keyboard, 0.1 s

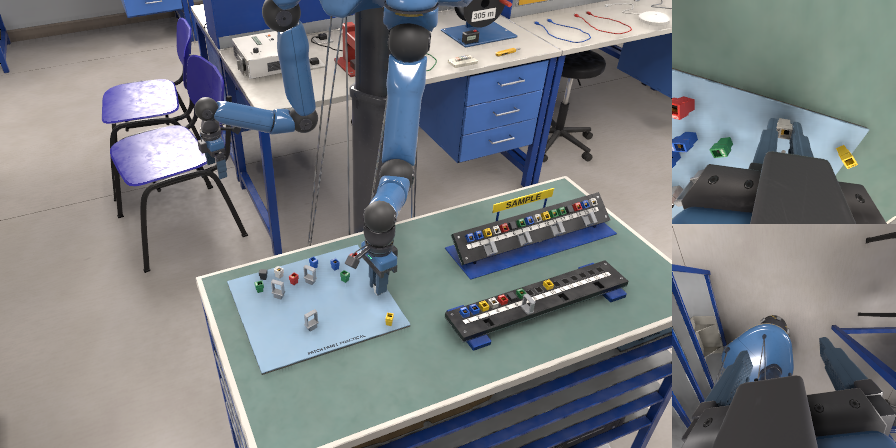R -438 1155 1779, 0 100 0, -52 0 86, 94. L 80 1112 1144, 0 100 0, 48 0 -88, 20. Base. Camera 1148, -2 62 78, 100 3 0

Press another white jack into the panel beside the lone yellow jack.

L> r2 x20
